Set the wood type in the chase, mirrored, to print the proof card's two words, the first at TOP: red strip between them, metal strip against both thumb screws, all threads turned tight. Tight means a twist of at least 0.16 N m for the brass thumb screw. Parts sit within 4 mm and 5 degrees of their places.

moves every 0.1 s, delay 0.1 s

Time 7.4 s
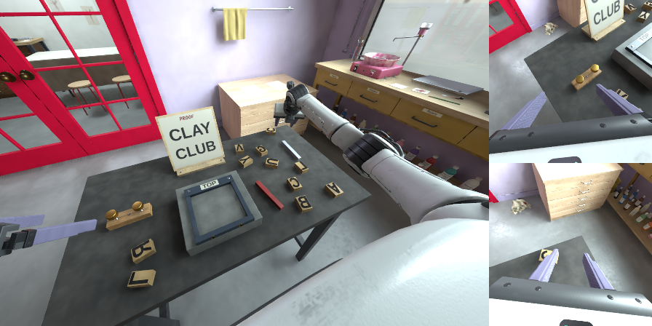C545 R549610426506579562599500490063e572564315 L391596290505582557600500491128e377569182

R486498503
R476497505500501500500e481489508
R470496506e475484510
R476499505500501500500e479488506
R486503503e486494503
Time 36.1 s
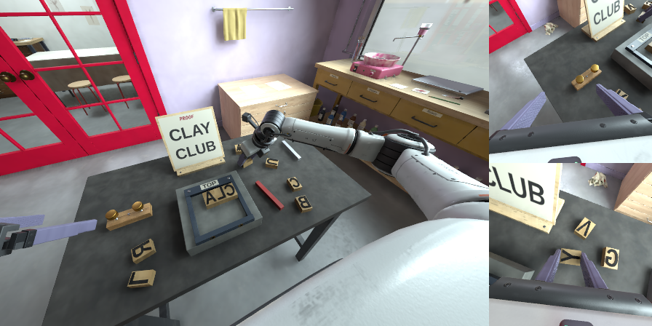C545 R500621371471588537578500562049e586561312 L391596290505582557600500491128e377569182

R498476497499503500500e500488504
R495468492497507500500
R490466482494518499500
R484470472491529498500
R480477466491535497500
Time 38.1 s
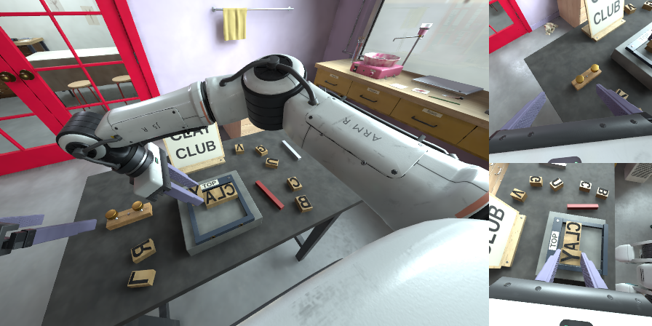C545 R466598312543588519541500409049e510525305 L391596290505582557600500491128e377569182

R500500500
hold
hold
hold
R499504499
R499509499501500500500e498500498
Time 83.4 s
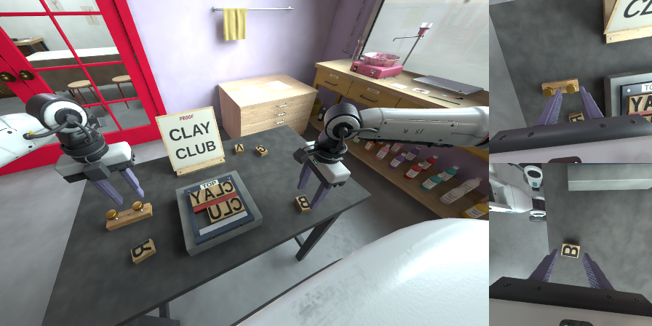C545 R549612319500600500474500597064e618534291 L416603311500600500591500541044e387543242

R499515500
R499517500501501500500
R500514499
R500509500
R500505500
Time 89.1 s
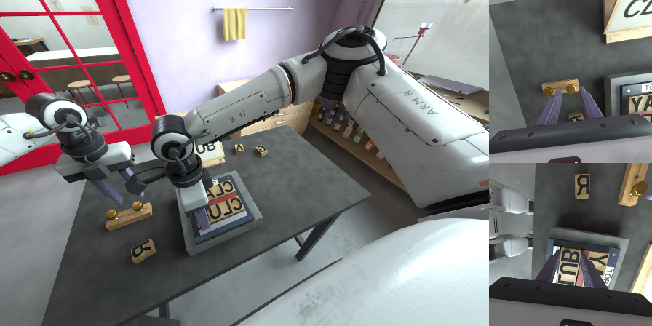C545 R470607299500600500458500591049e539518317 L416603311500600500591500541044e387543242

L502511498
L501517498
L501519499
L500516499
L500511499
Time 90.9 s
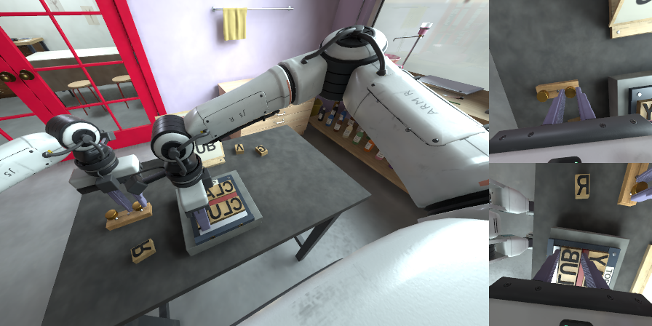C545 R470607298500600500458500591054e539518317 L417613310500600500591500541027e387547241

R511484511501503502500 L500494500
R521484521503508504500 L501493500
R530486532505517509500 L500491501
R537490539506525513500e568494498 L500490501
R539493542505528516500e575501492 L501489500
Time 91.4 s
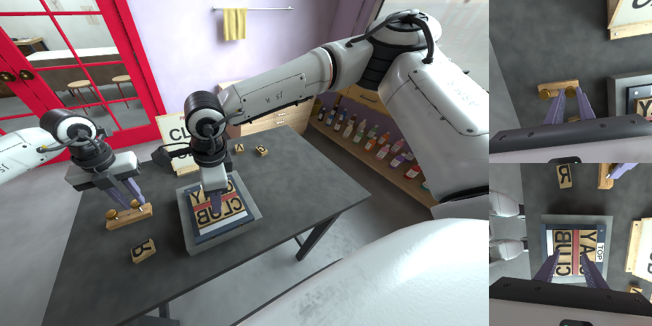C545 R479600307493600505472493596054e555514318 L417610310500600500591500541027e387546241

R539494543504529518500e576511486 L501488499
R539495543503529519500e575519479 L500486500
R539495543502528519500e572523472 L500484501
R540495543500527520500e564529466 L500484500
R539495542499525520500e556527462 L500485499
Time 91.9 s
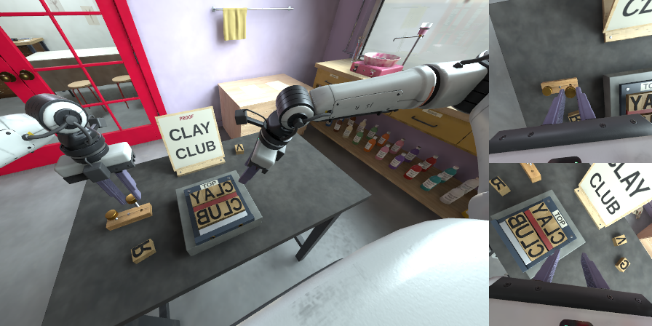C545 R502596333464590524534488593054e596521309 L417602311500600500591500541027e387543242

R536497537499518516500 L500488500
R529498530499511510500 L500491500
R519502520500505504500
R510504511500502501500
R504503504
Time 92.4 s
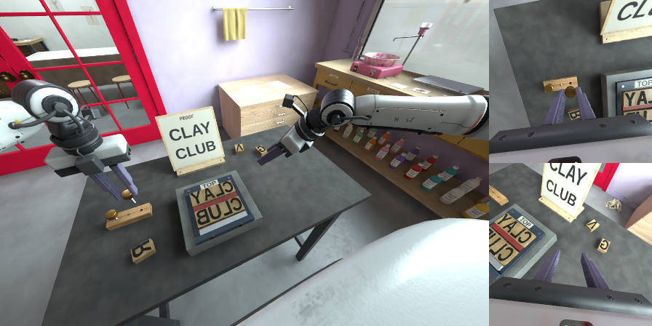C545 R517596349453582533557500582054e616532294 L417597310500600500591500541027e387540242

hold
hold
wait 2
L500499500 B497500500
B487500500
B474500499
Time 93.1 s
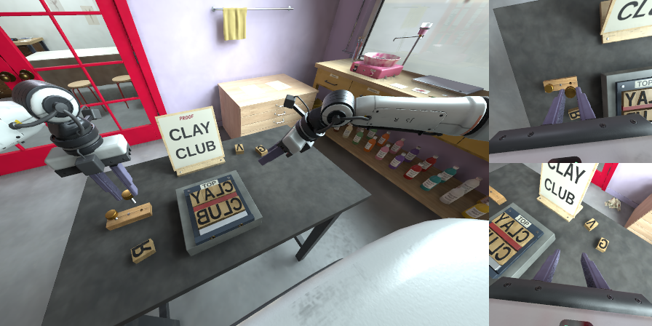C545 R518596349453582533557500582054e616532293 L417598310500600500591500541027e387540242

B461500499
B451500499
R501499499 B444500499
B439500499
B438500499
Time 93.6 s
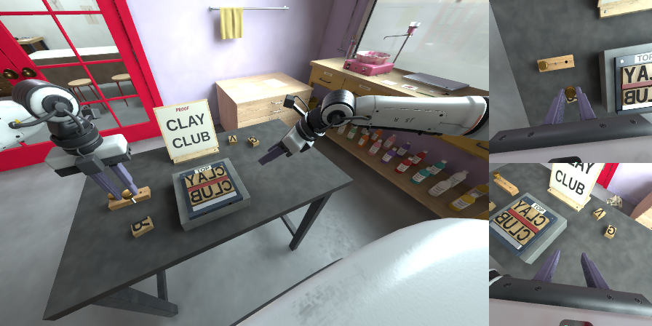C545 R518596349453582533557500582054e618532290 L417597310500600500591500541027e388540239

B441500499
B447500499
B455500499
B466500500
B479500500
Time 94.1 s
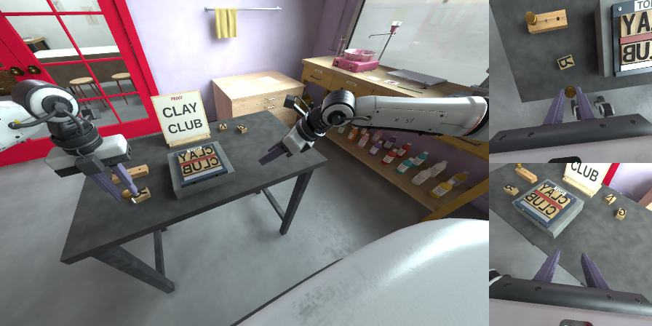C545 R518596349453582533557500582054e616532294 L417597310500600501591500541027e387540242

B492500500
hold
hold
L500500500
hold
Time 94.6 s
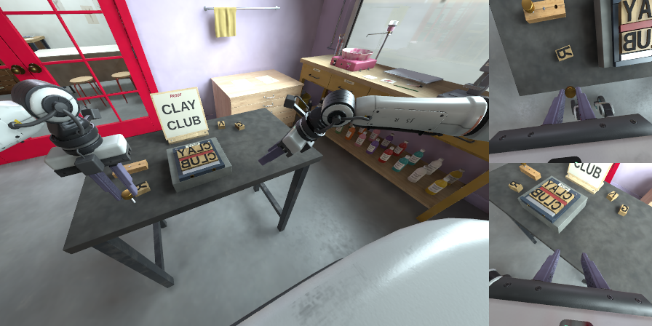C545 R518596349453582533557500582054e616532293 L417597310500600500591500541027e387540242

hold
hold
L502499501503499496500
L504498503506497491500
L507498505511495484500
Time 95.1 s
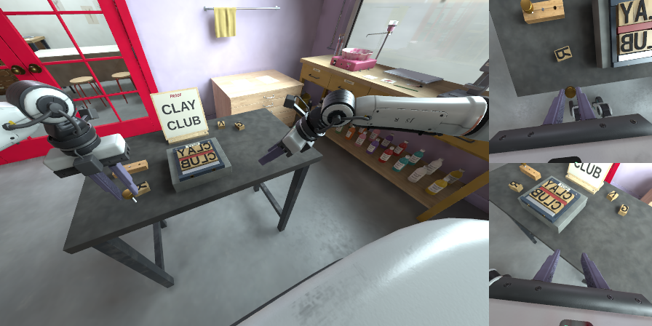C545 R518596349453582533557500582054e616532293 L417597311504600503590495542027e386541241

L511498507515493478500
L515497508518490472500
L519496509519488469500
L522495509517486467500
L523496509515484467500
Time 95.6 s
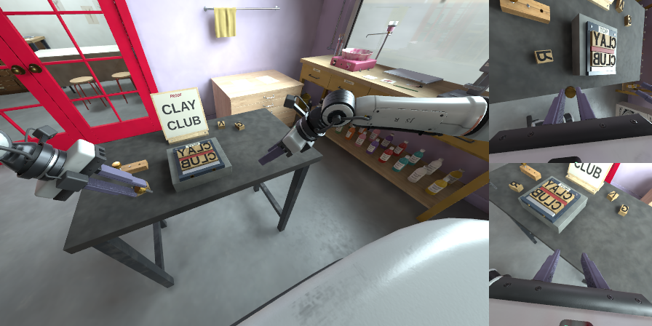C545 R518596349453582533557500582054e616532293 L425596315545582537567442547027e376552222

L526497509511483466500
L529499509508483465500
L532501509504482466500
L534503509500481466500
L537505509496481466500
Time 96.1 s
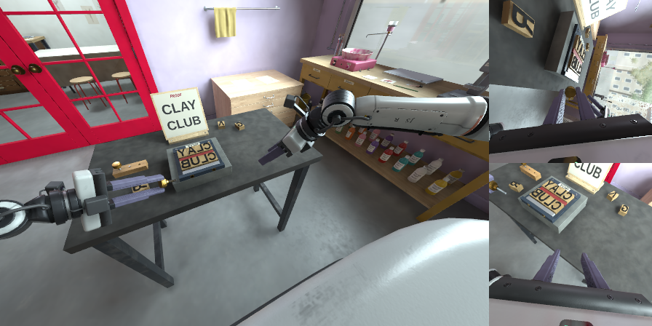C545 R518596349453582533557500582054e616532293 L441595320565537566501412548027e377569203

L537508509494481466500
L538509510493480466500
L538509511492480466500e508506522
L536509511493479468500e513509530
L531512512493476470500
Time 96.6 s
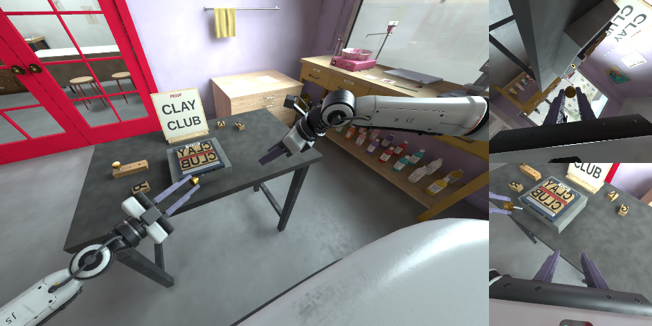C545 R518596349453582533557500582054e616532293 L461600325550507586432441544027e384581205

L527513512495473472500
L523512512497471475500
L517510513499468478500e578549513
L512509512500466481500e587538514
L507507510501466485500e587524515
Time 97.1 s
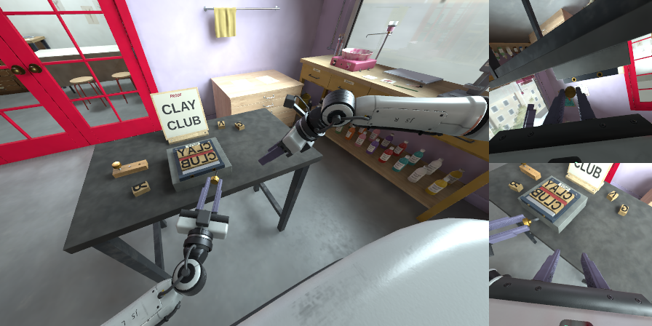C545 R518596349453582533557500582054e616532293 L475607332500499600401486500027e412603216

L504506507501469489500
L502504504501478493500
L501502502501486496500
hold
L500500501500498500500
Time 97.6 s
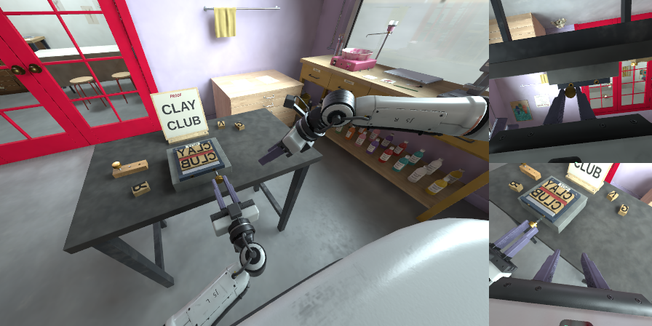C545 R518596349453582533557500582054e616532293 L477610335458500591409501458027e449609223

hold
hold
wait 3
L499500500
L497500501
L496500503
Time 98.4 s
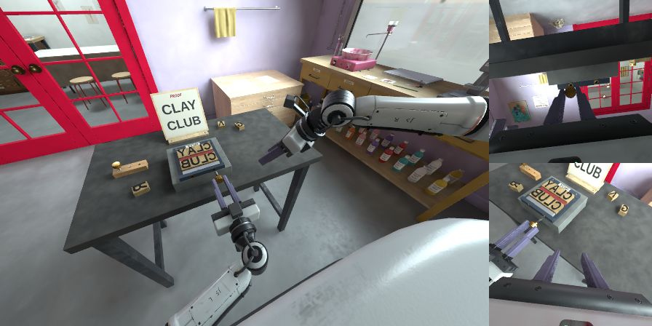C545 R518596349453582533557500582054e616532293 L477610335457500590410501457027e450609223

L497500505
L498500505
L499499504
L499500503
L498500503
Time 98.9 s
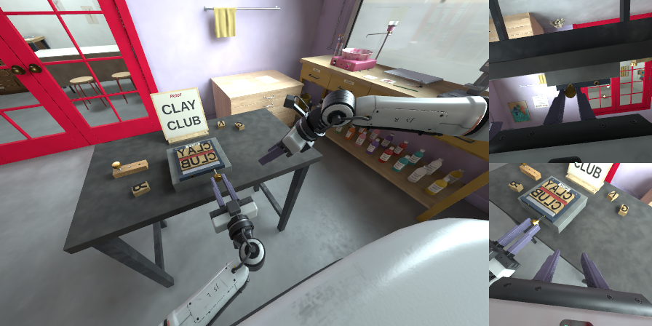C545 R518596349453582533557500582054e616532293 L475610337457500591410501457027e449608224

L498500503
L498500503
hold
hold
hold
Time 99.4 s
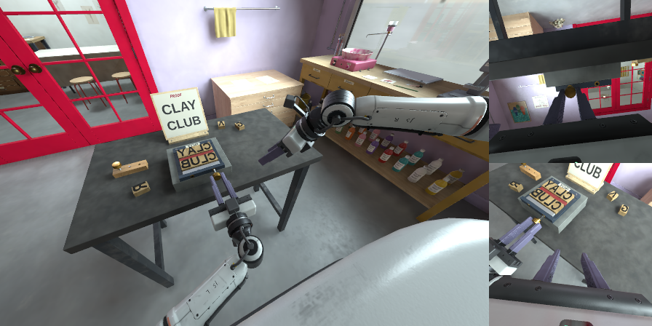C545 R518596349453582533557500582054e616532293 L475610338457500590410501457027e449608225

L500500502
L499500504
L498500506
L498500506
L498500505
L498500504
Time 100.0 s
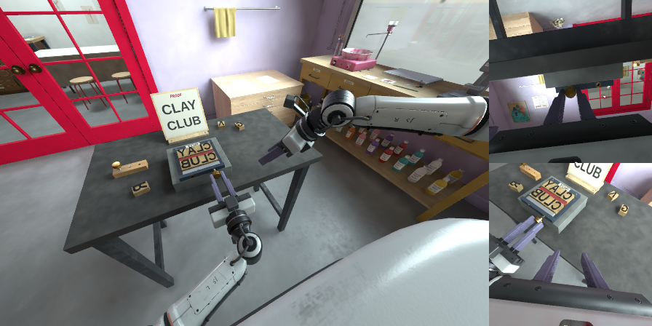C545 R518596349453582533557500582054e616532293 L474610341457500590410501457027e449607227

L499500503
L499500502499500503500
L499500502494500514500
L499500502487500528500
L499500502481500540500e492496509
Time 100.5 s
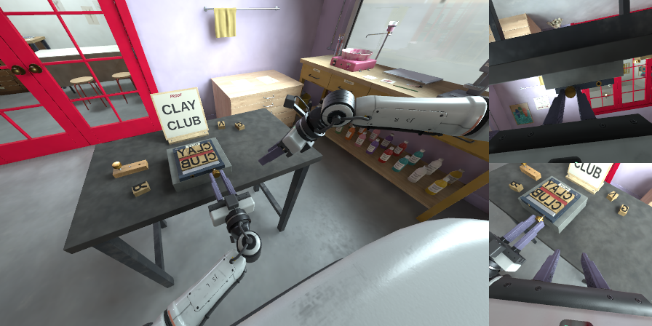C545 R518596349453582533557500582054e616532293 L474610341457500590410491458027e449607228

L499500502478500548500
L499500502476500552500
L499500502476500552500
L499500502476500552500e492493511
L499500502476499553500
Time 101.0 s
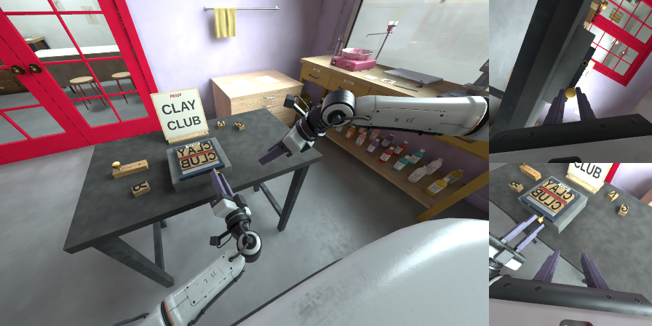C545 R518596349453582533557500582054e616532293 L474610342458500591454414479027e445605231

L498499502476499553500
L499499502476500552500e491492512
L499499502477500552500
L499499502477500552500
L499499502476500553500
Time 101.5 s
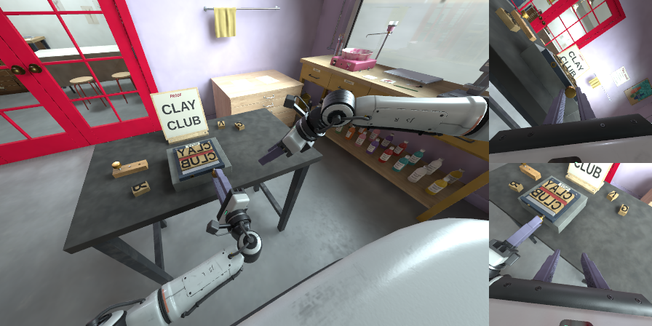C545 R518596349453582533557500582054e616532293 L474610342457500590547414522027e442601237

L499498502476500553500e492488514
L499498502477500552500
L500498502477500552500
L500498502477500553500
L500498502477500552500e495484516
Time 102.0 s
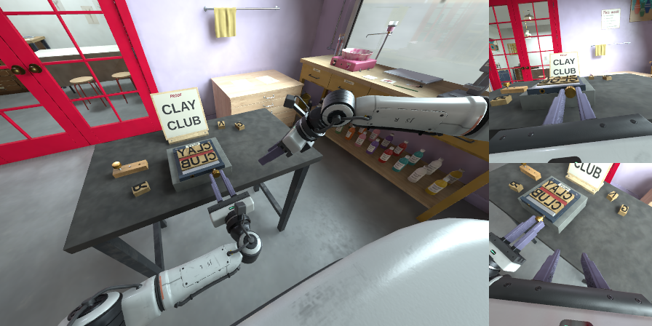C545 R518596349453582533557500582054e616532293 L473610342458500591591504542027e438596243

L500498502480500545500
L500499502484500536510
L501499502491500521500
hold
hold
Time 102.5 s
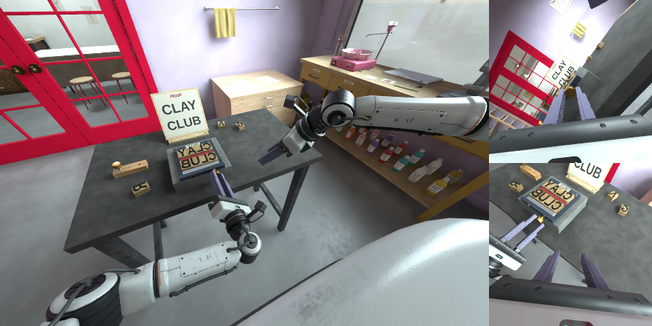C545 R518596349453582533557500582054e616532293 L473610342458500591561574529027e436590249

hold
L500500501
L500500500501500498500
L500500500506500486500
L500500500513500472500
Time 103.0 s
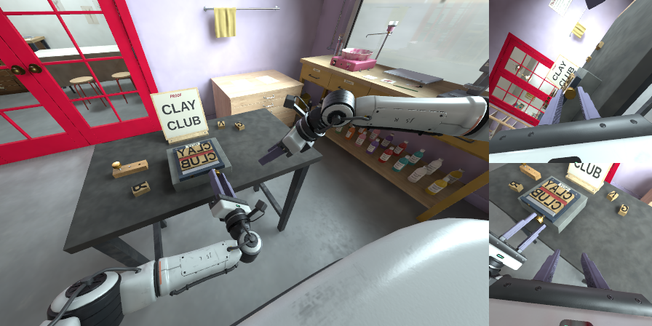C545 R518596349453582533557500582054e616532293 L473610342458499591561573529037e437590249

L500500499519500460500
L499500500523500452500
L499500500524501448500e503512488
L500500500524501448500
L500500500524500448500
